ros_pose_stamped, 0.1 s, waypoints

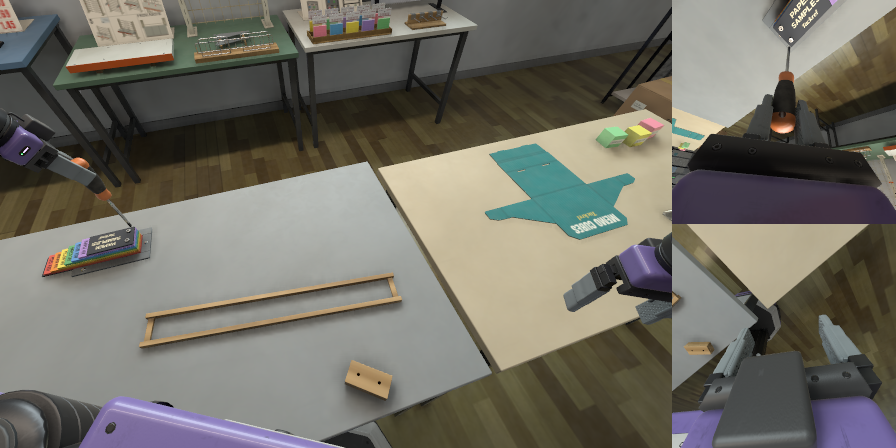R 380 -360 1019, 0 0 -100, 0 -100 0, 94. L 463 595 1053, 34 -17 -93, 45 89 0, 32. Base. Camera 124 15 1449, 61 12 -79, 19 -98 0
right_pose: {position: {x: 0.3797, y: -0.3597, z: 1.0191}, orientation: {x: -1.000, y: 0.000, z: 0.000, w: 0.000}}
right_gripper: {position: 0.0940}
left_pose: {position: {x: 0.4630, y: 0.5946, z: 1.0525}, orientation: {x: 0.228, y: 0.955, z: -0.045, w: 0.186}}
left_gripper: {position: 0.0325}
base: {forward: 0.0000, left: 0.0000, turn_left: 0.000}

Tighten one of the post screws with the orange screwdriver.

right_pose: {position: {x: 0.3799, y: -0.3594, z: 1.0190}, orientation: {x: -1.000, y: 0.000, z: 0.000, w: 0.000}}
left_pose: {position: {x: 0.4621, y: 0.5946, z: 1.0522}, orientation: {x: 0.228, y: 0.955, z: -0.045, w: 0.187}}
left_gripper: {position: 0.0004}
